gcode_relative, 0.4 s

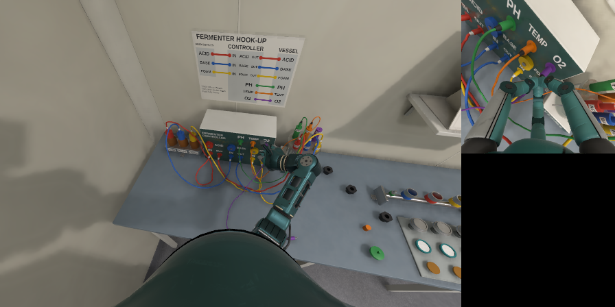R 591 -165 194, 79 12 -60, 19 -98 5, 0, tips 0 -6 152, 5 3 152, -6 3 153. Base. Camera 102 0 815, 62 -1 -79, -1 -100 0

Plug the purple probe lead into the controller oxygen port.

G91 G1 X11.6 Y-2.6 Z1.4 A0.0 B0.0 C0.0 S36.8
